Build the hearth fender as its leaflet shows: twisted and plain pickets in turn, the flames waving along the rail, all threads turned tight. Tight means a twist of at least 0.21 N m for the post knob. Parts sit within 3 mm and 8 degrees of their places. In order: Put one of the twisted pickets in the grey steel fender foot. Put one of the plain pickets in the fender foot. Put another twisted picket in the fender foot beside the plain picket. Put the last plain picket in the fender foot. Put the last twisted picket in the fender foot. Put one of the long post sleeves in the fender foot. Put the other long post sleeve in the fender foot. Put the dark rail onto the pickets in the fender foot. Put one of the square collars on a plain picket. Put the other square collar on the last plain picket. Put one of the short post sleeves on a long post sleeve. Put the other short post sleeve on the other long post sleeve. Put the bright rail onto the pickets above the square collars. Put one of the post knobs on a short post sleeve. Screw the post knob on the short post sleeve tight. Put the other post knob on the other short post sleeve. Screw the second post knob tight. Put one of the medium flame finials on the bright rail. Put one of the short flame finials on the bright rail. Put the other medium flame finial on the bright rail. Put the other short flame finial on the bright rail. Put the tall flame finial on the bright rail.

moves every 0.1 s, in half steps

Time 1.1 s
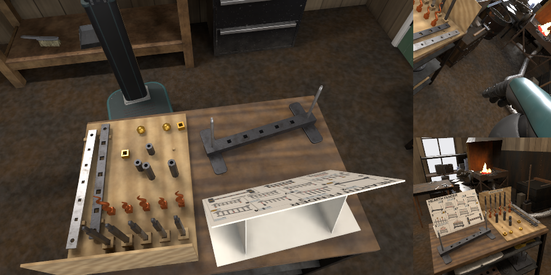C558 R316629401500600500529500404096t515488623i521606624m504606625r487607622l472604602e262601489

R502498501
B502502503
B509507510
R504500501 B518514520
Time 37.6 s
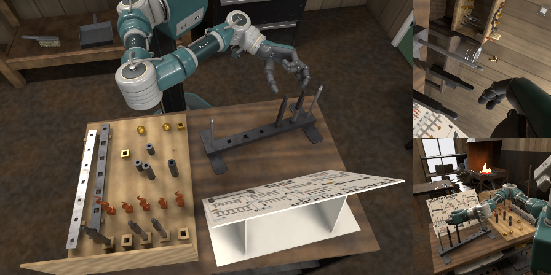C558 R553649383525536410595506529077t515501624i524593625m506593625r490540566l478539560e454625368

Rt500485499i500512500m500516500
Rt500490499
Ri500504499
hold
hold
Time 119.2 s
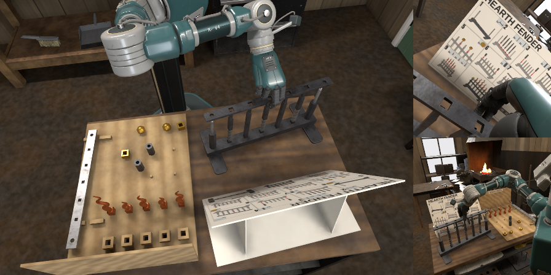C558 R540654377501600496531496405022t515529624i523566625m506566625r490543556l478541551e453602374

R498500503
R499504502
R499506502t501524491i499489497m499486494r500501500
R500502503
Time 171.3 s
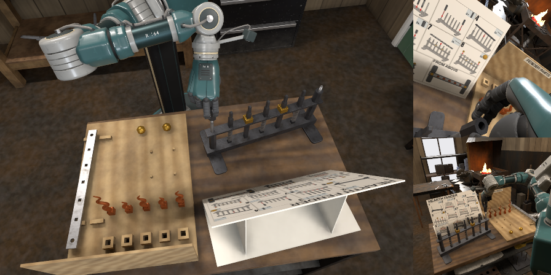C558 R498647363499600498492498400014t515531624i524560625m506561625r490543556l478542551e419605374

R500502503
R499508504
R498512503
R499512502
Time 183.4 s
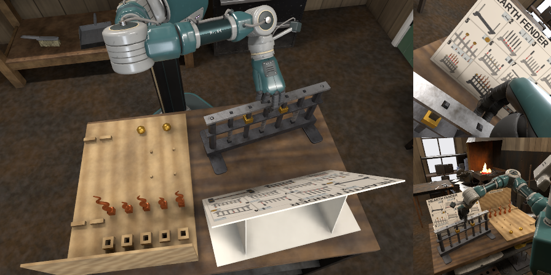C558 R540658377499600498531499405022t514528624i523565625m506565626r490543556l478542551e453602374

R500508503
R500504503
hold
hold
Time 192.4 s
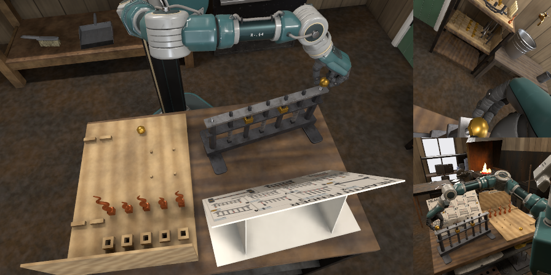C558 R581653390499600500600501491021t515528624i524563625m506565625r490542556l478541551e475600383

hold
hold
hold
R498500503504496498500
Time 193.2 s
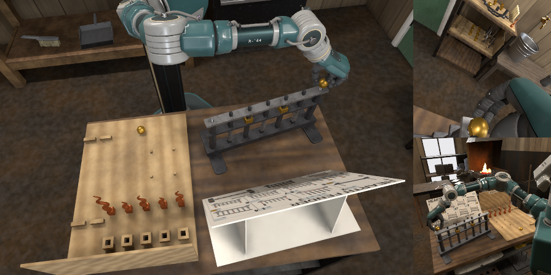C558 R581654390501600502600499494021t515528624i524563625m506565625r490542556l478541551e474602381

R499508504
R499506502
hold
hold
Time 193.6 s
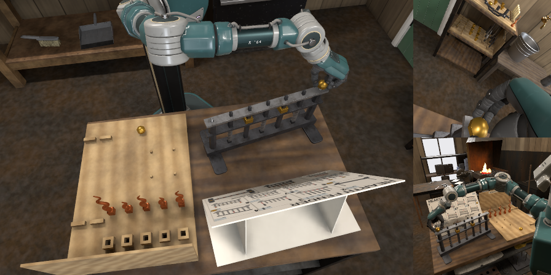C558 R581656390501600502600499494021t515528624i524563625m506565625r490542556l478541551e474603381

hold
R500504503
R500508503501500498500
hold
R500502503
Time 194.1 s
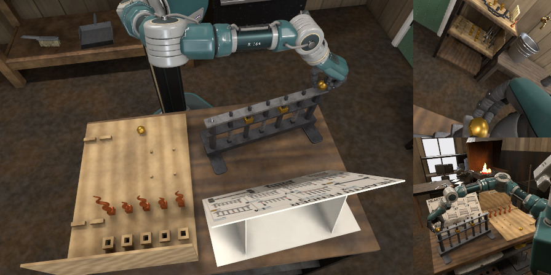C558 R581656390502600503600498494021t515527624i524563625m506564624r490542556l478541551e473604380

hold
hold
R500502503498534503500e511450530
R500500503494570505500
R499498504494590505500
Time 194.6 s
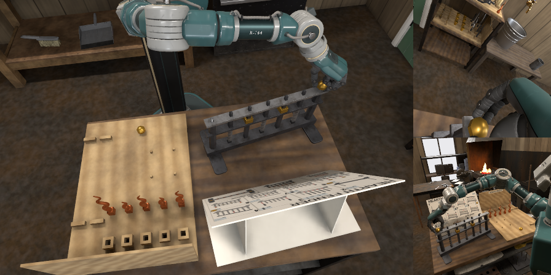C558 R581656390501600501596500471021t514527624i524563625m506564624r490542556l478541551e476594386

R499498502496598502500e545470550
R499498502497606500500e557514531
R499498502500608500500
R499498502500608500500
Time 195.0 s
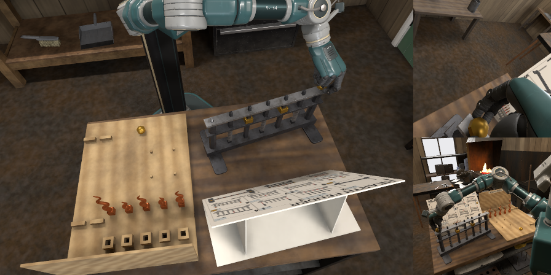C558 R581656390501600500551499414021t514527624i524563625m506564624r490542556l478541551e486592396

R500496503499608502500e585526567
R500496503499608502500e588564552
R500494503500608500500e589592547
R498496503500584500500e571582542
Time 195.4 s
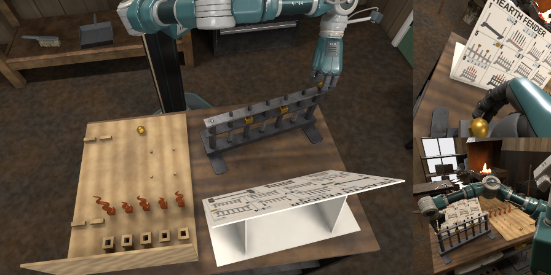C558 R581656390501600499475499403021t512527624i524563625m506565625r490542556l478541551e503603407

R498496503499544502500
hold
R498496503
hold
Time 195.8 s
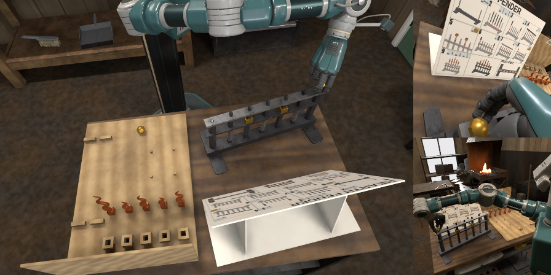C558 R581656390500600498457498410021t513527624i524563625m506565625r490542556l478541551e508608410

R498498503t502508499i499496499m500496499
Rt499500500i500499500m500500501e502512497
R498500503502476501500t500499500i500501500m500501500e487516471
R498502503502436501500t500498500i500501500m500502500e459510433
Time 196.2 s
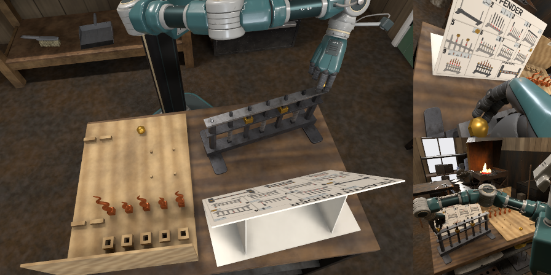C558 R581656391500600498462498407024t513526624i524565626m506566626r490542556l478541551e507609407

R499500502501406498500i500502499m500502499
R499498502501394498500t500497500i500502500m500503500
R499498502500390500500t499496500i500503500m500503500
R499500502500388500500t500497500i500504500r500500501l500500501e418508429
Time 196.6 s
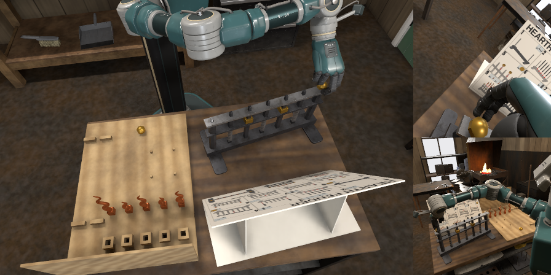C558 R581656391500600499534499406030t513523624i524567625m506569625r490542556l478541551e492609390

R499502502500388500500t501499500i500504500r500499504
R499500502501388498500m500501500l500498505
R499500502501390498500t502500500r501497504l500499504e448544455
R500500500501398498500r500499505l500499502
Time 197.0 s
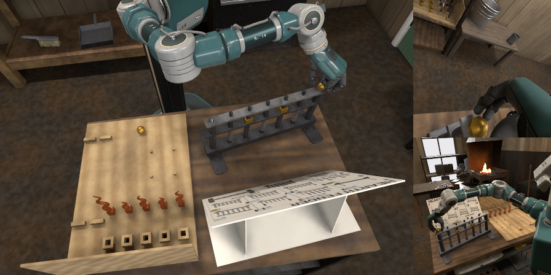C558 R581657391499600499592500460033t514522624i524571625m506571625r490540560l478540555e478615379

R502500501501404498500l501500502
R503500502502406501500r500501504
R502500501502406501500r500500502l500500503
R500500503500402500500r500500502l500500502
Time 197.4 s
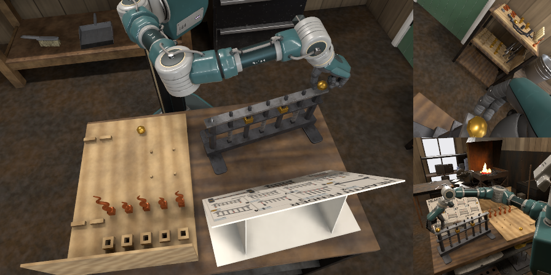C558 R581657391499600499596502528034t515522624i524571625m506571625r490540565l479540557e479624377

R500502503500398500500l500500502
R501502506501414498500
R501500506501452498500
hold
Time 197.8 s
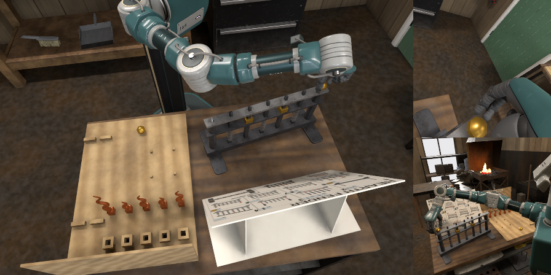C558 R581657391499600500565501576034t515522624i524571625m506571625r490540566l478540559e490628384

hold
hold
hold
hold
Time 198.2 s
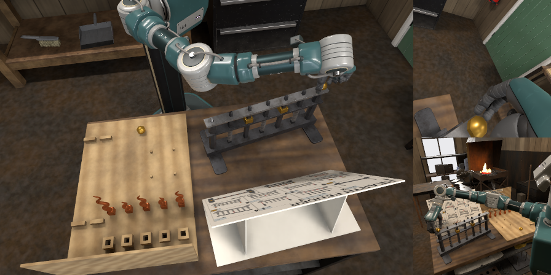C558 R581657391499600499565501576034t515522624i524571625m506571625r490540566l478540559e491628385

hold
R499502504
hold
R499500502
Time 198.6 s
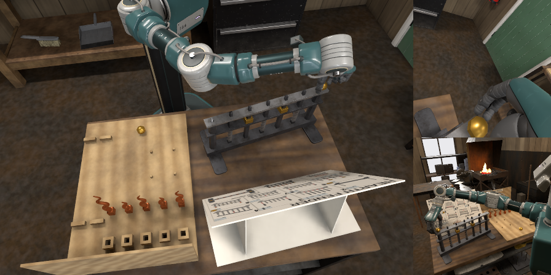C558 R581657391499600499565501576034t515522624i524571625m506571625r490540566l478540559e491628384

hold
Rt500502500i500498500m500498500
Rt500504500i500495500m500495500
hold
Rt500504500i500495500m500495500
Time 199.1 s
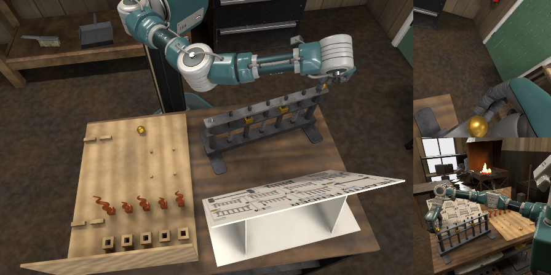C558 R581657391499600499565501576027t515525624i524567625m506567625r490540566l478540559e491628384

Rt500503500i500495500m500495500
Rt500501500i500497500
Rt500499500i499500500m500495500
Rt501505499i499496499m500498499r500500499
Rt501512497i499493498m500496498r500500497l501500498
Rt501514497
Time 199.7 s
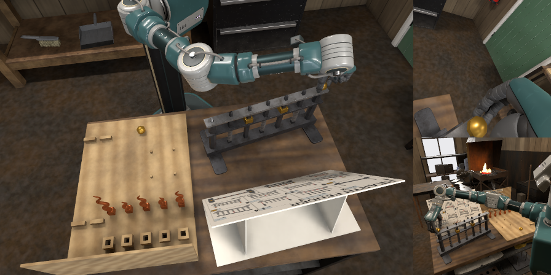C558 R581657391499600499565501576022t515526624i524564626m506563625r490540565l479540559e491628385

R499500504500504500500i499493498m500495498r500500497l501500497
R499498504499538502500r500500497
R499498502499576502500r500500497l500500498e438494460
R498498503498596499500t502512497r500500497l500500498
